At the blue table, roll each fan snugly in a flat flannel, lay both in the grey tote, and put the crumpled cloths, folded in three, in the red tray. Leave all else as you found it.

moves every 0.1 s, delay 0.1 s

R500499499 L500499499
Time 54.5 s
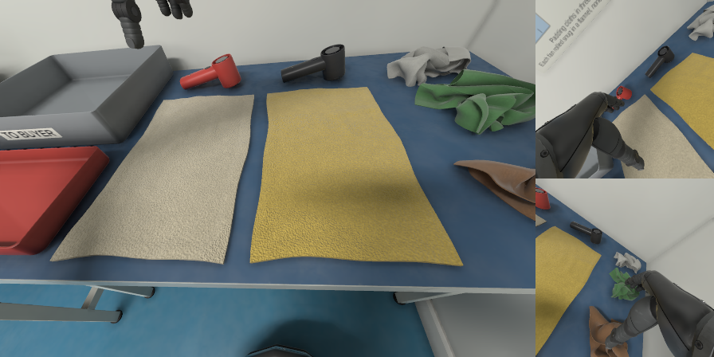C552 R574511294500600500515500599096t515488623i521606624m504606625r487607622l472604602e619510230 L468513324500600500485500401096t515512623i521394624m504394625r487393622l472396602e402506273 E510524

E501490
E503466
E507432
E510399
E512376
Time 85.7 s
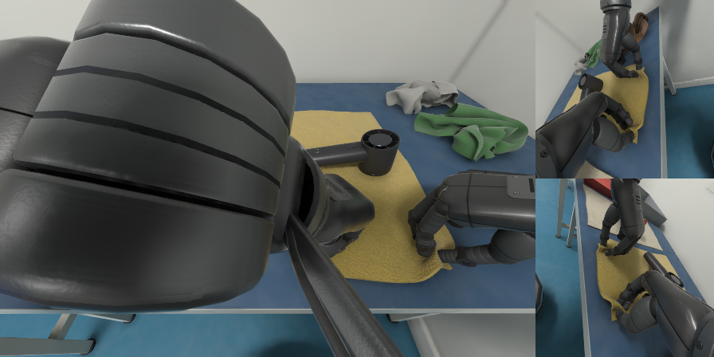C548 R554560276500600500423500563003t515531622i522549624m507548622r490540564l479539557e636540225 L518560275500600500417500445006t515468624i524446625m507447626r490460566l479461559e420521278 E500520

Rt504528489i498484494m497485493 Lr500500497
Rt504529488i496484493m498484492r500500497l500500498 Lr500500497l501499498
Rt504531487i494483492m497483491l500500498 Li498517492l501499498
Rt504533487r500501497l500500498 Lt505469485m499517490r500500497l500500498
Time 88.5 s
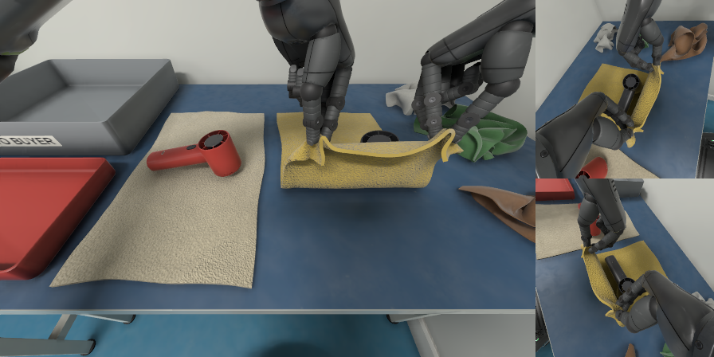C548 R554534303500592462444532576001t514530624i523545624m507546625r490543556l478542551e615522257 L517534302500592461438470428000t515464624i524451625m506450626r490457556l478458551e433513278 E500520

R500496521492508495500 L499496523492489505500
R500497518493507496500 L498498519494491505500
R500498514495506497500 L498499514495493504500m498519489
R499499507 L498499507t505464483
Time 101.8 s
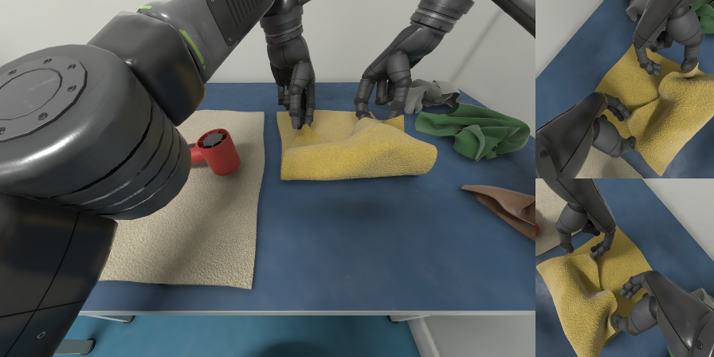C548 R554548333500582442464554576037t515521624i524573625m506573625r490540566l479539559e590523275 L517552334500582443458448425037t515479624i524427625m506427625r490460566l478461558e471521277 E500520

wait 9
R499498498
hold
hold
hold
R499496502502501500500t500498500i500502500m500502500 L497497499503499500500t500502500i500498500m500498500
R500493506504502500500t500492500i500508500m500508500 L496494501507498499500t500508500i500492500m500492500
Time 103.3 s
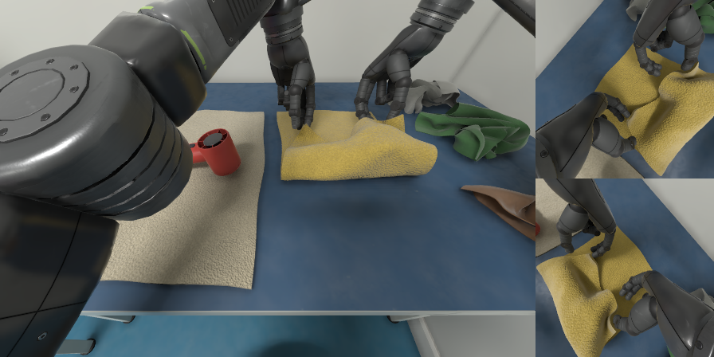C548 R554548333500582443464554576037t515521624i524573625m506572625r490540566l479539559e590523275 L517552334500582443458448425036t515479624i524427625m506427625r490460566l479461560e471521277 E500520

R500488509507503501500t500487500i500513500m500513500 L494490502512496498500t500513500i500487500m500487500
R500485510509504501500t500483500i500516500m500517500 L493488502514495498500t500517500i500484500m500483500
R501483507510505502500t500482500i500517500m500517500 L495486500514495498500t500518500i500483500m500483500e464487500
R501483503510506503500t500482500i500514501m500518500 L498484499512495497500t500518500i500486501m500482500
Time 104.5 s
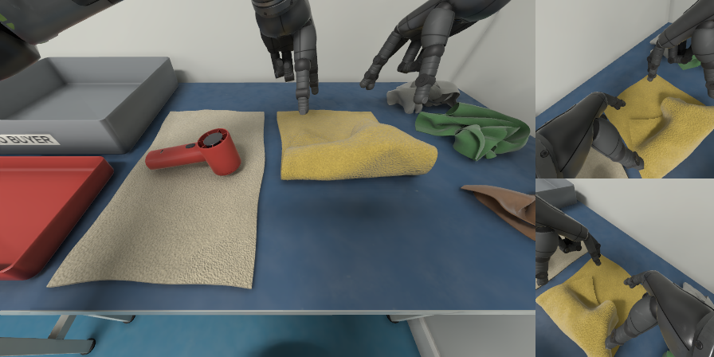C548 R552534331477594476479520596096t515488623i524604625m506606625r490540566l479539559e607520263 L518537331524595478475484404096t515512623i524396625m506394626r490460566l479461560e437510277 E500520

R496499479511505503500 L502499484507496497500
R496499478511505503500 L502499483508497497500
R496499478511505502500 L502498482508497498500e488492493
R496498477511505502500 L502498481508497498500e490490492
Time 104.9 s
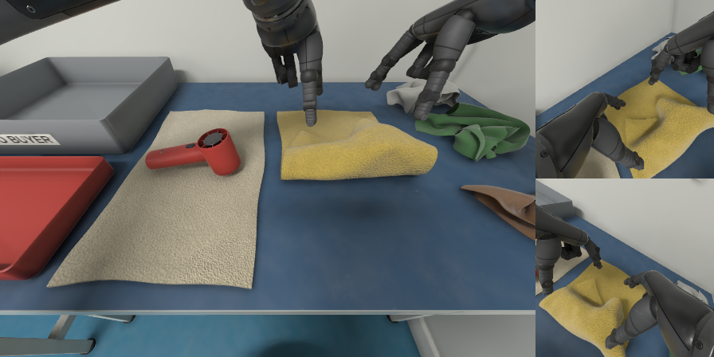C548 R551534324472596492486504599096t515488623i524604625m506606625r490540566l479539559e617523255 L520537326528595489480495402096t515512623i524396625m506394626r490460566l479461560e431508275 E500520

R496498480510504502500 L502499484506497498500
R497499484507503502500 L501500487505498498500
R498500492504501501500
hold
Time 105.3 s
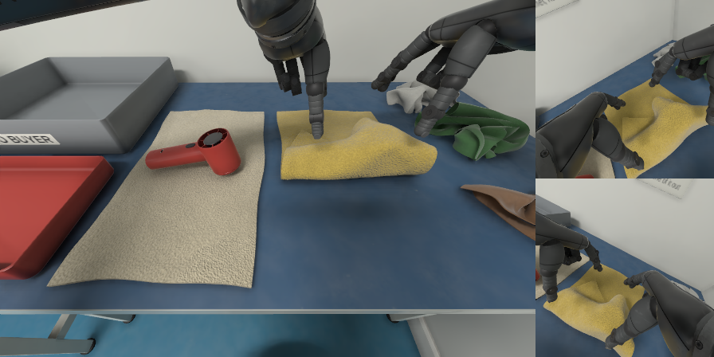C548 R549533318469595505491492599096t515488623i524604625m506606625r490540566l479539559e623526249 L521537321531595498484503401096t515512623i524396625m506394626r490460566l479461560e427504272 E500520

R499499499
hold
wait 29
Ri500499500 L499499498t500497501i500501500m500503500
R499501498t500505502i500496501m500495500 L500501497501500500500
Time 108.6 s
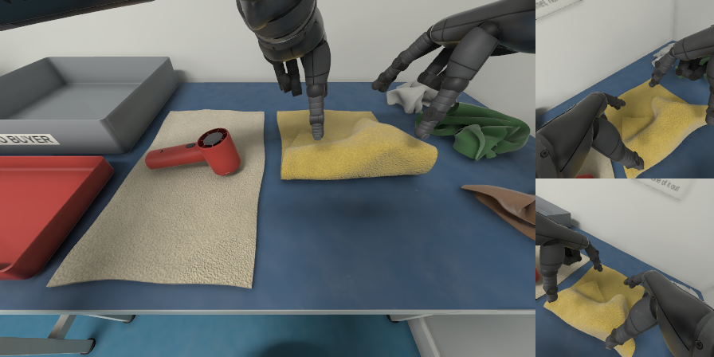C548 R549533318469595506491491599096t515488623i524604625m506606625r490540566l479539559e623526248 L521537321531595498484503401096t515512623i524396625m506394626r490460566l479461560e427504272 E500520

R499504497501500499500t500505501i500497500 L500504495503499500500t500498501
R499508496503500499500i500501499 L501509492505499500500
R499510496503500499500t500505501i500505499m500499500 L502512491506498500500
R499512496503500499500t500510502i500502499m500497500r500500498l500500499 L502514491506498500500
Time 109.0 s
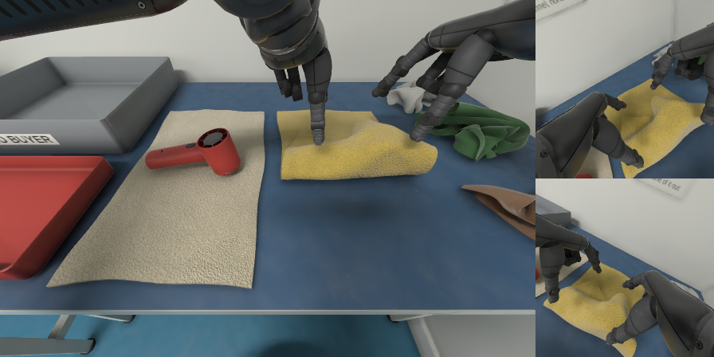C548 R549535317470595507491490599091t515493624i523596627m506601625r490540566l479539559e624527247 L521539320531595501484506401096t515510624i523401626m506397626r490460566l479461560e426504271 E500520

R499512497502500499500t500500501i500504499m500500499r500500501l500500501 L501515492505498500500
R499513497502500499500i501504499m500499500r500500501l500500501 L500516494503499500500
R498514498i501505498m500501500r500500501 L500516495502500500500e501503502
R499515498i500502499e503503496 L500516497
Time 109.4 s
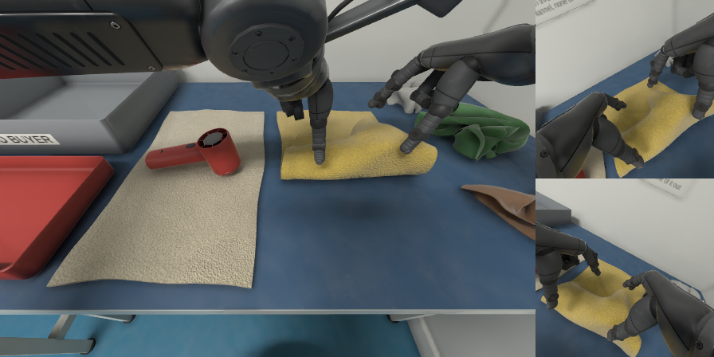C548 R549540316471595510491487599089t515496625i523599626m506600625r490540566l479539559e626529246 L522545317530595508487513402096t515510624i523401626m506397626r490460566l479461560e426504272 E500520

R498515498i500500499 L500516497
R499514498 L500515497
R498515499 L500516497
R499514499 L499514499
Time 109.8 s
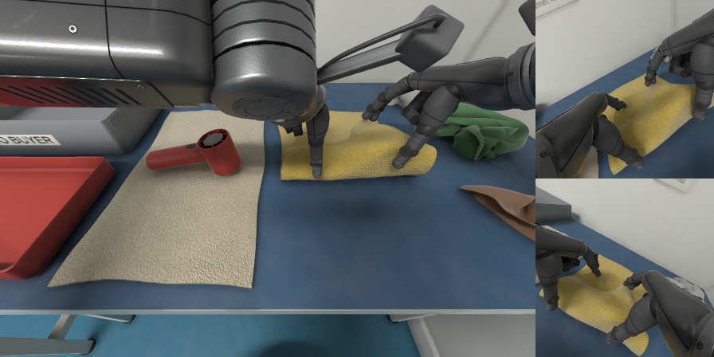C548 R549547316471595510490486599092t515494625i524600625m506601625r490540566l479539560e627531244 L522552316530595509486514402096t515510624i523401626m506397626r490460566l479461560e426506273 E500520

R498509499 L499510499
R498504498
R499501499
L499499499
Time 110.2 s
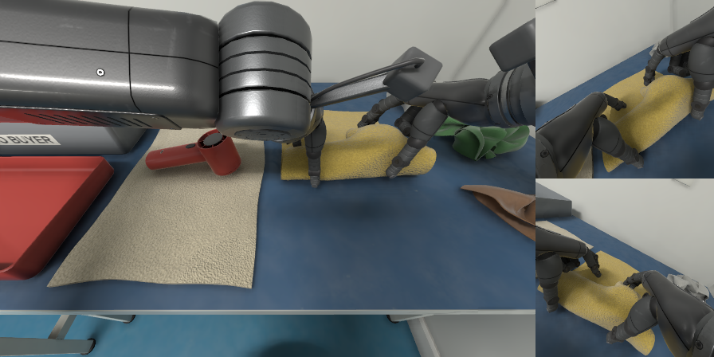C548 R549551316471595510490486599092t515494625i524601625m506601625r490540566l479539560e628533244 L522557316530595509486514402096t515510624i523401626m506397626r490460566l479461560e426508274 E500520

hold
hold
R499498499
hold
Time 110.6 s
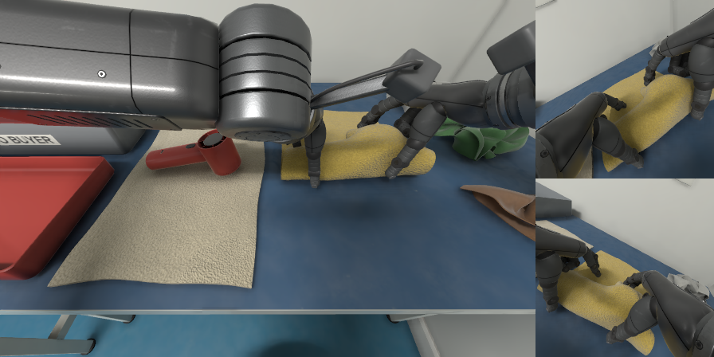C548 R549552316471595510490486599092t515494625i524601625m506601625r490540566l479539560e628533244 L522557316530595509486514402096t515510624i523401626m506397626r490460566l479461560e426508274 E500520

L499499500
R499498500
hold
hold
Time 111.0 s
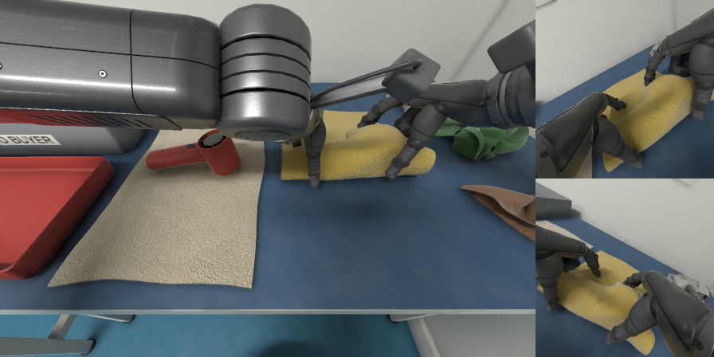C548 R549551316471595510490486599092t515494625i524601625m506601625r490540566l479539560e628533244 L522557316530595509486514402096t515510624i523401626m506397626r490460566l479461560e426508274 E500520

hold
hold
hold
hold
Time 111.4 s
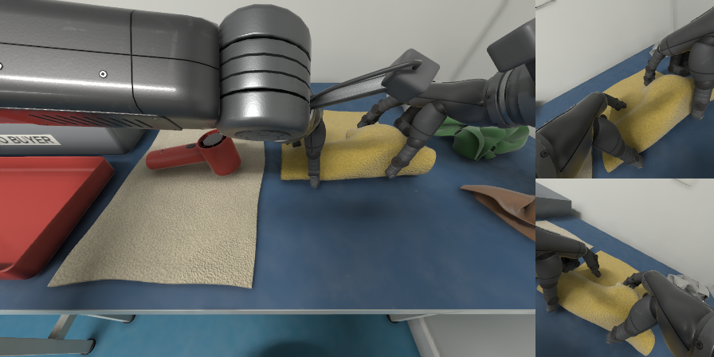C548 R549551316471595510490486599092t515494625i524601625m506601625r490540566l479539560e628533244 L522557316530595509486514402096t515510624i523401626m506397626r490460566l479461560e426508274 E500520

hold
hold
hold
hold
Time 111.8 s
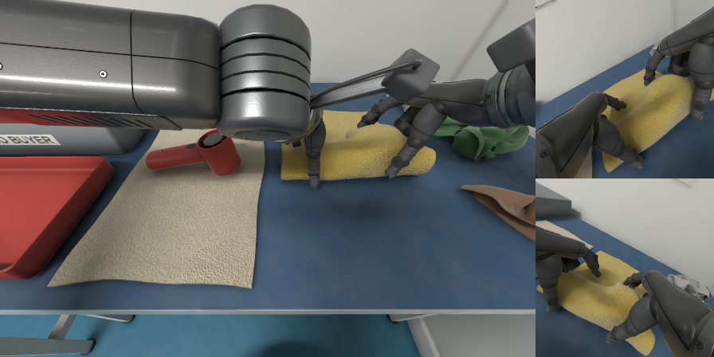C548 R549551316471595510490486599092t515494625i524601625m506601625r490540566l479539560e628533244 L522557316530595509486514402096t515510624i523401626m506397626r490460566l479461560e426508274 E500520

hold
Rt500504500i500493501m500494500 L499499499500499501500t500495501i500500499m500505500
R498499500500501499500t500510500i500487501m500489500 Lt500489501i500506499m500511500
Rt500510500i500487500m500488500 L499498498t500488500i500506499m500511500
R498500500501502500500t500509499i500490499m500488500 Lt500490499m500511499
Rt500510500i500490500m500488500 L499499499501500500500t500491500i501506499m500512500
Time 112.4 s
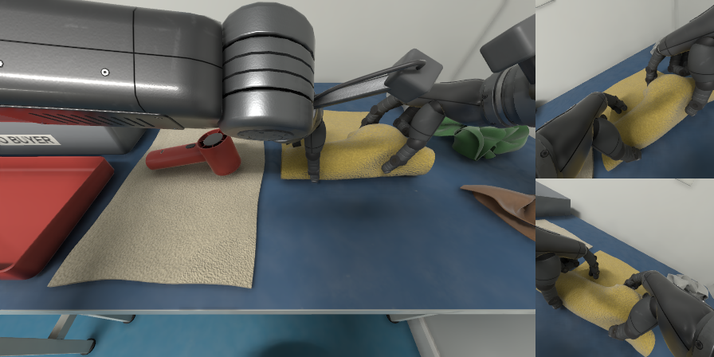C548 R549551316472595511491487599070t515503625i524587626m506589625r490540566l479539560e627533244 L522557316529595509487513402075t515498625i523408626m506408625r490460566l479461560e426508274 E500520

R500499499500501500500t500511500i500488500m500488500 Lt500488500i500510500m500512500
Rt500511500i500488500m500488500 Lt500488500i500511500m500512500
Rt500503500i500499500m500499500 Lt500490500i500511500m500512500
R499499499t500511499i499496499m500496498r500500498l500500498 Lt500491500i500511500m500512500
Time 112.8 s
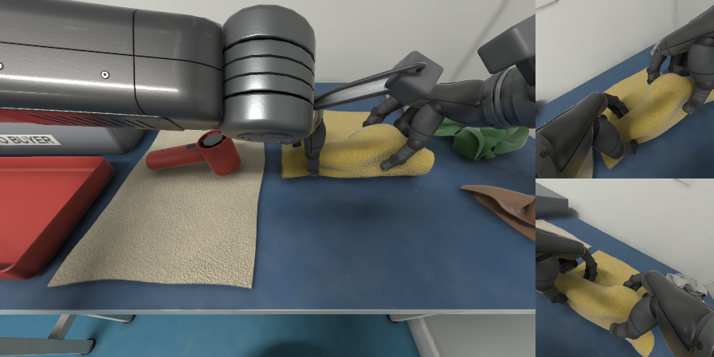C548 R549552316472595511493486599058t515506625i524579626m506579626r490540566l479539560e627533244 L522557316529595510487514402050t515485625i523418626m506422625r490460566l479461560e426508274 E500520

Rt501519499i499493499m500493498r500500497l501500497 Lt500491500i500512500m500511500
Rt501521498i499491499m500491498r500500497 Lt500494500i500513500m500506500
Rr500500497l501501497 Lt500498499i500503499m500503499
Rr500500497 Lt500489498i499506498m500507497r500500499l500500499
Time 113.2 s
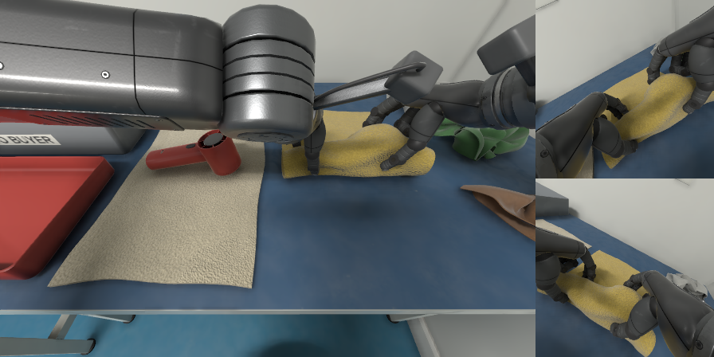C548 R549552316472595511493486599057t515508624i524580625m506579625r490540563l479539557e627533244 L522557317529595510487514402043t515486625i524426627m506429627r490460566l479461560e426508274 E500520

Ri499491499m500491498r500500497l500500498 Lt500480496i499510497m500510496r500500497l500500497
Rr500500497l500500498 Lt501477496i499513498m499512496
Rl500500498 Li499512498r500500497l501500497
Rr500501497l500501498 Lr500500497l501499498
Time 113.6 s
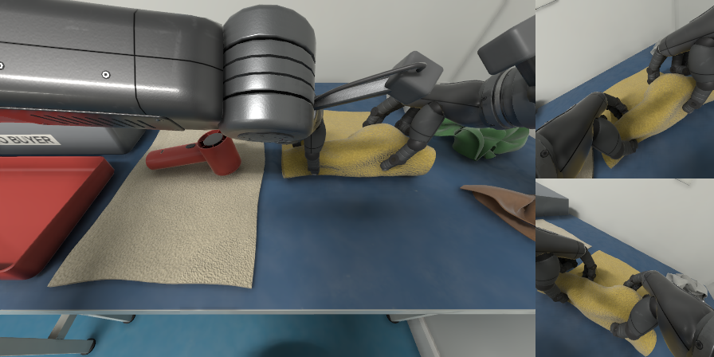C548 R549552316472595511493486599057t515508624i524579625m507579625r490540560l479540554e627533244 L522557316529595510487514402041t516485625i524426626m506431626r490460563l479461557e426508274 E500520

Rl500501498 Ll501499498
Rr500501498 Lr500500497l500500498
Rr500501498l500501499 Ll500500498
Rl500501499 Lr500499497l500500498
Rr500501499 Ll500499498
Rr499502499 Lr500499498l500499498
Lr500499498
Ll500499499
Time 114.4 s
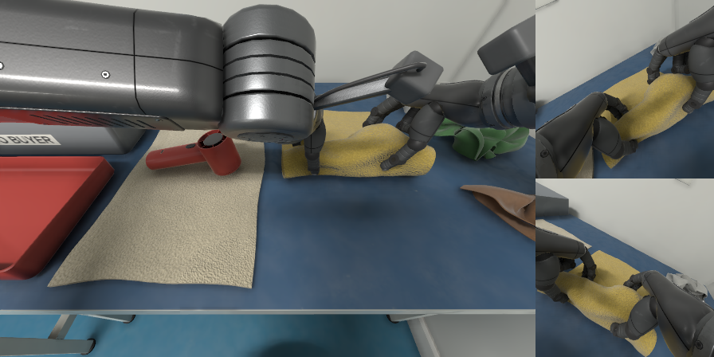C548 R549552316472595511493486599057t515508624i524579625m507579625r490543556l478542551e627533244 L522557316529595510487514402041t516485625i524426626m506431626r490459557l478459552e426508274 E500520

Lr500499499
Lr500498499
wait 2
R499498500498500501500 L499496499498500501500
R499496500495500502500 L500494499495500503500
R500495501491500504500 L500491500491501504500
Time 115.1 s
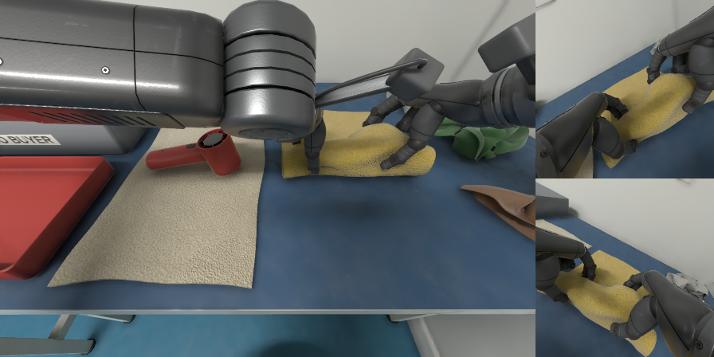C548 R549552316471595510493488599057t515508624i524579625m507579625r489543556l478542551e627533244 L522556316528596508487512402041t516485625i524426626m506431626r490457556l478458551e426508274 E500520

R500494502489501505500 L500490500489501505500
R500495502488501505500 L500490501488501504500
R500496502487500504500t501520498 L500492500487500503500
R500497501487500503500 L500493500486501502500e510504504
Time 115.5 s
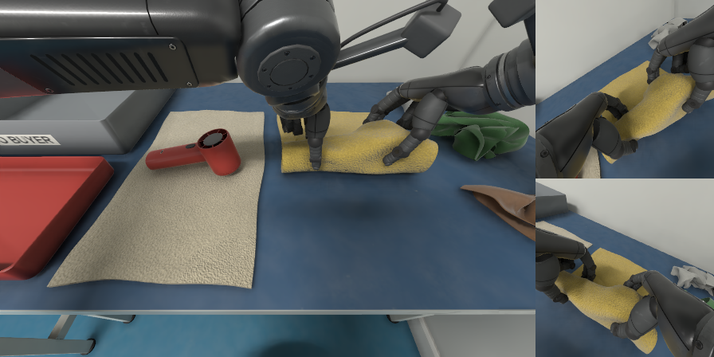C548 R549550317465594496494502600056t514508624i524579625m507579625r489543556l478542551e626532247 L522553316523597494486497401041t515485625i524426626m506431626r490457556l478458551e429507274 E500520

R499497501487501503500 L500494500486501502500e511504504
R499497501487501502500m500490498 L499494501487501502500e513503504
R499497501486501502500i499491499 L500495500487501502500e514507506
R499498500486500501500t502520498 L500496500487501502500e514508506
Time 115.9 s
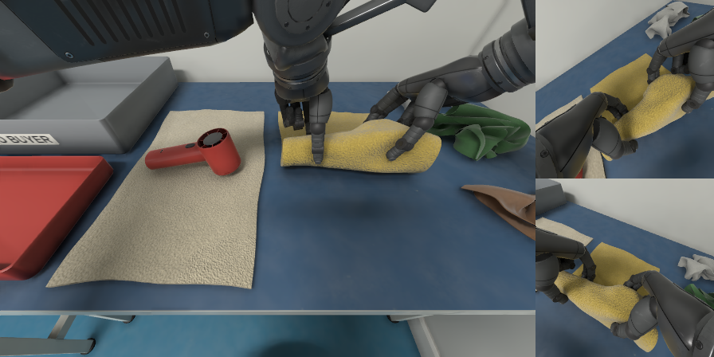C548 R549549317462590480494520598056t514508624i524579625m506579625r489543556l478542551e623530250 L522551316520595476486479403042t515485625i524426626m506431626r490457556l478458551e433507275 E500520

R499499501486500501500 L500498501486501502500
R499499501487500501500 L499499501486501502500
R499500501487500500500 L499500500486501501500
R499500500486500500500 L499500500486500500500
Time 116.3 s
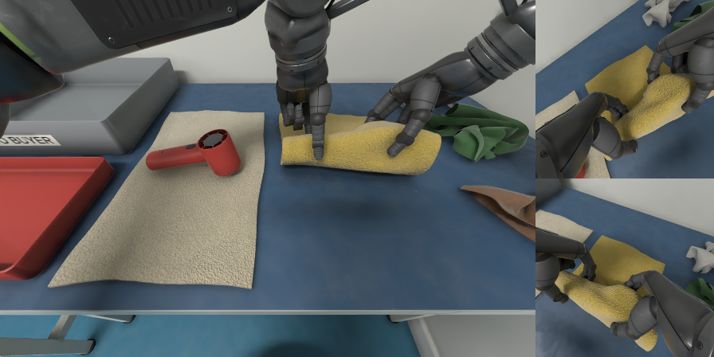C548 R549550317460584464494537593056t515508624i524579625m507580625r489543556l478542551e619529255 L522551316517589459485461409042t515485625i524426626m506431626r490457556l478458551e439510277 E500520

R499500500486500500500 L499500500486500500500
R499500500486500500500t501520498 L499500499486500500500
R499500501487500499500 L500500499486500500500
R499500500487500499500 L499500499487500499500
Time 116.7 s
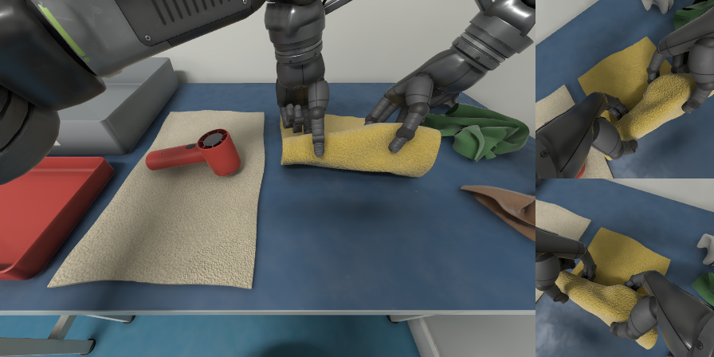C548 R549550317460576448494554584056t515508624i524579625m507580625r489543556l478542551e614528260 L522551316517580443486444418041t515485625i524426626m506431626r490457556l478458551e444514279 E500520

R499501500487500500500i499491499 L499501499487500499500
R499501500486500500500 L499501499486500500500
R499501500486500500500e483498514 L500501499486500500500
R499501500486500500500 L499501499486500500500
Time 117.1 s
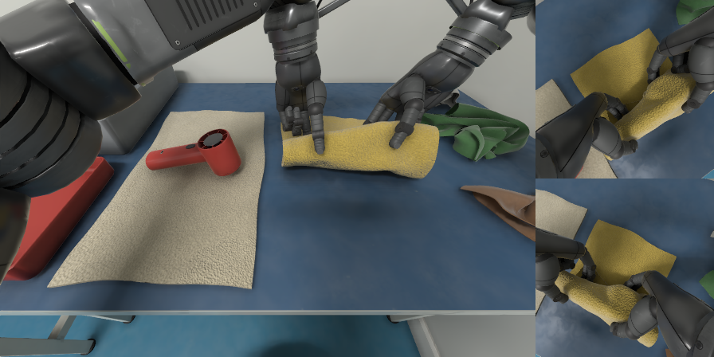C548 R549550317460565435495569573056t515509624i524579625m507580625r489543556l478542551e609528265 L522551315517568429486431429041t515485625i524427626m506431626r490457556l478458551e450518281 E500520

R498501499487500500500 L499501498486500499500
R498502499486499500500 L499502498486500500500
R499502499487499500500 L499502499487500500500
R499501499489500500500 L500501498489500500500
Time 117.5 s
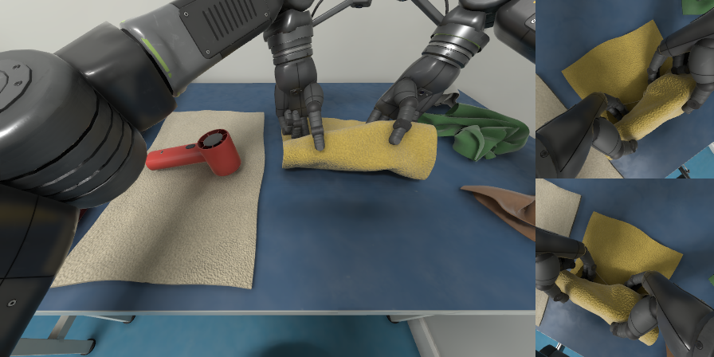C548 R549551317461552424494581559056t515509624i524579625m506580625r489543556l478542551e603528269 L522552315518554418486419443041t515485625i524427626m506431626r490457556l478458551e458523281 E500520

R499500498492500500500e488497508 L499500497492500500500
R498499498495500500500 L499500497495501500500
hold
hold
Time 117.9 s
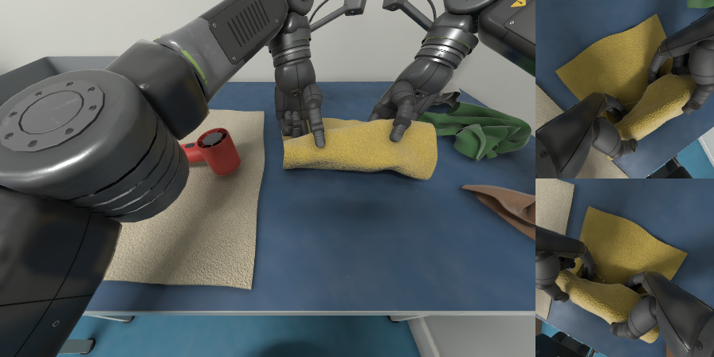C548 R549551316460545420495586551056t515509624i524579625m506580625r489543556l478542551e599527271 L522551315518545412485413452040t515484625i524427626m506431626r490457556l478458551e469525279 E500520

hold
L498499496
hold
hold
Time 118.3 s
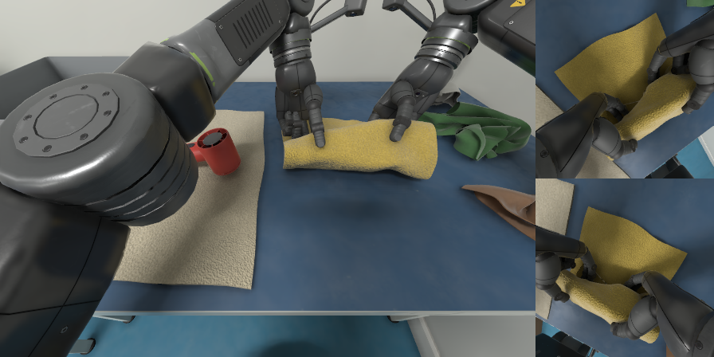C548 R549551316460545420495586550056t515509624i524579625m506580625r489543556l478542551e599527271 L522551315517545412485413453040t515484625i524427626m506431626r490457556l478458551e471525279 E500520

hold
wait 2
R499498499t501516499i500495500m500494499r500499501l500499501 L499499498t501484498i499506499m501505498r499500501l500500501
R499498500t500500502i500509502m500508501r500500503 L499499499502500500500t500503502i500489502m501487502r500502504l501502503
R499497502501500500500t500484500i500519501m500522501r500498508l501497505e493495504 L499498499503500500500t500523500i500476501m501468501r500503508l500501505
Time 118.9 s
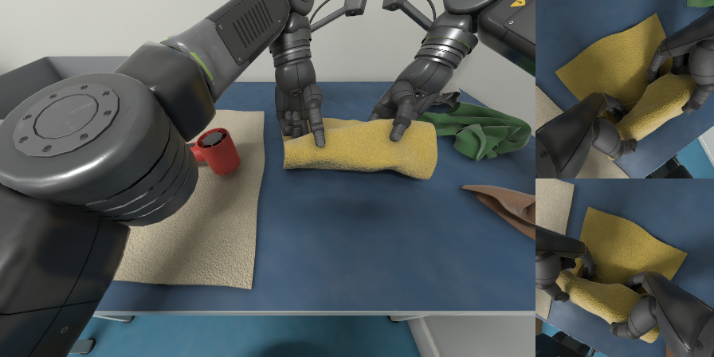C548 R549551316460545420495586551057t515509624i524580626m506581626r490543556l478542551e599527271 L522551315517545412485413452040t515484625i524427626m506431626r490457556l478458551e471525279 E500520

R498496503t500479498i500521499m500524499r500498508l501498505e492493502 L498498500503500500500t500529498i500472499m500466500r500502505l500502504
R498496504503500499500t500481497i500516498m500524498 L497498502504499499500t500524496i500479497m500466496
R499499505503500500500t500491498i500509498m500520497r500499503 L498502504504499500500t500510497i500483495m499470494r500500502l500500502
R500499507504500500500m500518496l501500502 L497502506505499500500t500503499i500483494m500470493l501500502
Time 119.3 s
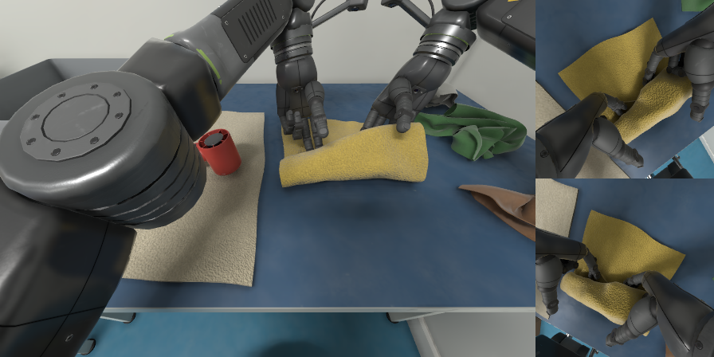C548 R549550318461547421494585553096t515489623i524603625m506598627r490541564l478539556e597525273 L522550316517548414485415449090t515511623i523403627m506408627r490460562l478460556e474525279 E500520

R500499508504500500500i500504499m501518495 L498503507506499501500i500484494m499471492r500500502
R500498507504500500500m501519495r500500501 L497502509506499501500i500483494m499469492r500500502l501500502
R500497507505500500500m501518495l500500502 L497502509507499501500i501484493m499469491r500500502
R501496507506501500500m501518495 L498501509507499501500i501484493m499469491l500500501
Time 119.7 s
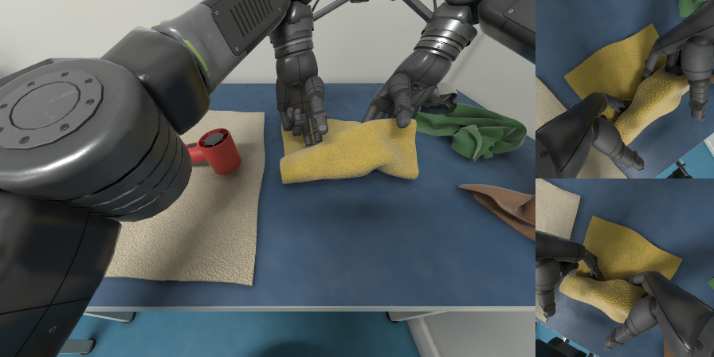C548 R549549320461549422494583556096t515487623i524606624m506604626r490540566l479539558e597524273 L523550318517553417484418444096t515512623i523397625m507401626r490460565l479460559e471524280 E500520

R500495507507501499500i500501500 L497500509508499501500m499469491l500501501
R500494506508500499500 L498499510508499501500m499470491
R500493506509500500500i500499500 L497498510509499501500m498471491
R500493505510500500500i500499500m500508498 L498498508510499501500i500495497
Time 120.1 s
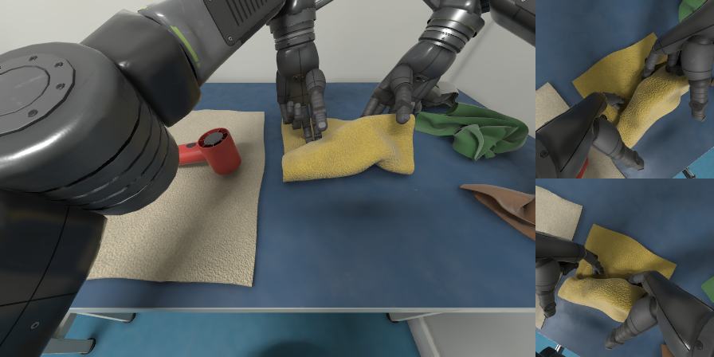C548 R549547322461556427494578563096t515487623i524607624m507614623r490540566l478539560e597523272 L522548320517561422485424437096t515512623i524387621m507393624r490460566l479461560e468521279 E500520

R500493503510500500500m500503499 L497497506511499500500i499500499
R499493501511500500500m500499501 L497497504511499500500i499504502m498479492e477489501
R499494500512500500500m500496501e512495490 L497498502512499499500i499508504m499483493
R499495497513500499500m500491503e515496488 L498498499513498499500i500508504m499490496
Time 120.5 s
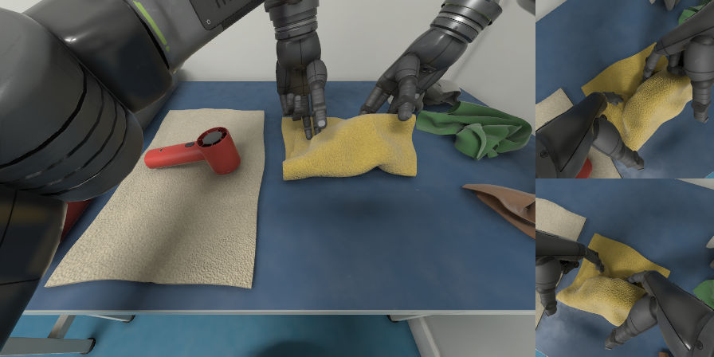C548 R549545323461565435494569573096t515487623i524606624m507617622r490540566l479539560e600521269 L522547322517570431485433428096t515512623i524387620m506380621r490460566l479461560e461517279 E500520

R499495495514499499500m500491502 L498497496514498498500i500506503m499494498
R498497493515498498500m500493502 L497499494515497498500m500501501
R499497493517497497500m500495501 L498499493516498497500m500509504
R499496492518497497500 L498498491517498497500m501516505
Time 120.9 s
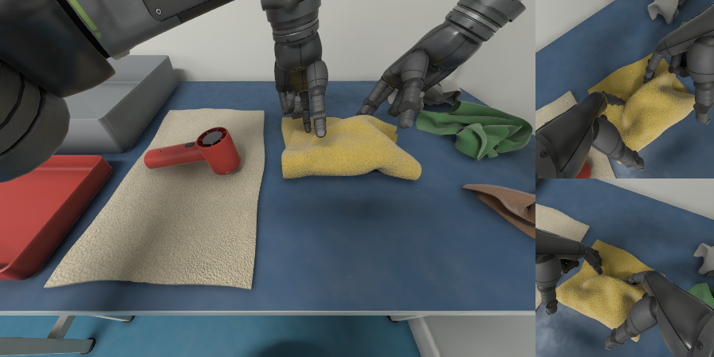C548 R549545323463577448494554584096t515487623i524606624m507608625r490540566l479539560e607520263 L522547321520582446486448416096t515512623i523393624m505375620r490460566l479461560e449512278 E500520

R499496491518497497500 L498498490517498496500m501516504
R499498491518498497500m500498500 L498498491518498497500m501511503
R498499491518498497500m500499500 L498499491517498497500
R498499492517499498500 L499500492517498497500
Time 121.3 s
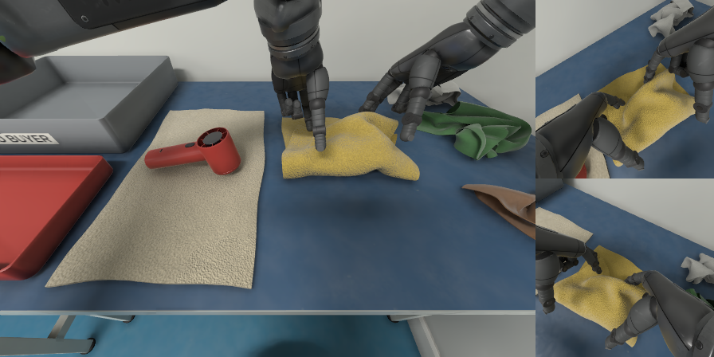C548 R549544320469589467493532594096t515487623i524606624m506606625r490540566l479539560e614520257 L522547319525591467487469406096t515512623i523394624m506392625r490460566l479461560e437508276 E500520

R499500492517499498500m500501500 L499502492516499497500m500501500
R499502492517500498500 L499504492517500498500
R499504492517500498500 L499506492516500499500
R499506492517500499500 L499507492517500499500
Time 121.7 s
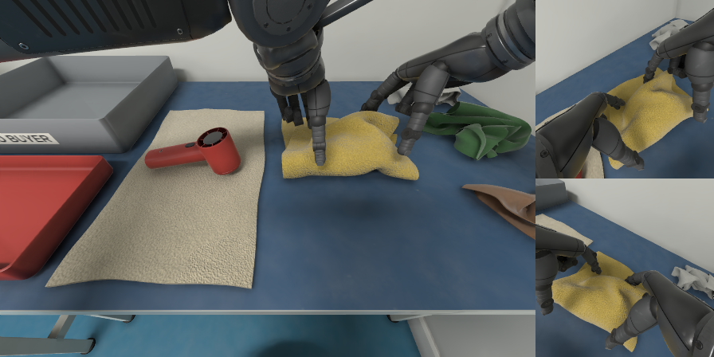C548 R549545319471595488492510599096t515487623i524606624m506606625r490540566l479539560e620523251 L522549317528595488487491401096t515512623i523394624m506394625r490460566l479461560e430504273 E500520

R499507493517500499500 L499508492516500499500
R500506494514500499500 L499508494514500499500
R499504495510500499500 L499506495510500499500
R499502496505500500500 L499503497506500499500
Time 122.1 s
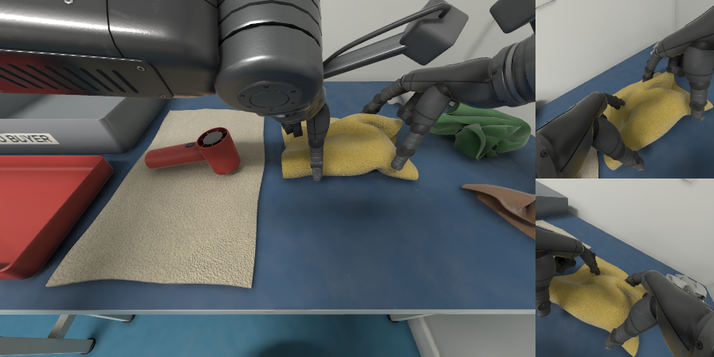C548 R549548317473596508492489599096t515487623i524606624m506606625r490540566l479539560e625527245 L522552316529595507487511401096t515512623i523394624m506394625r490460566l479461560e427502270 E500520

R499501498
hold
hold
R499499499
hold
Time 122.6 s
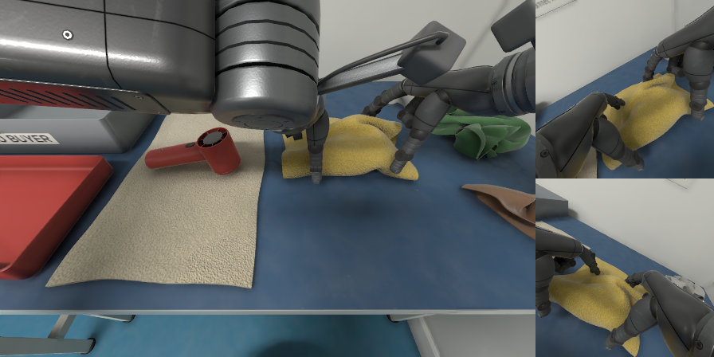C548 R549548317472595511492486599096t515487623i524606624m506606625r490540566l479539560e627528243 L522553315530595511487515402096t515512623i523394624m506394625r490460566l479461560e426502270 E500520

R499500499
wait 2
Ri500499500
Ri500497501
Ri500496501
R499499500i500495502
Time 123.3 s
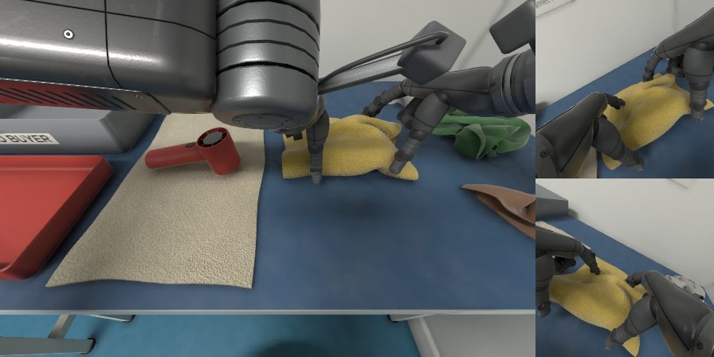C548 R549549317472595511492486599096t515487623i524606624m506606625r490540566l479539560e627528243 L522553315529595510487515402096t515512623i523394624m506394625r490460566l479461560e427502270 E500520

R499499502i499494502 L499499501
R499499504499500500500i499493502 L499500502499500501500
R498500507498500500500 L500501503
R498500507497500500500i499494501 L500502504
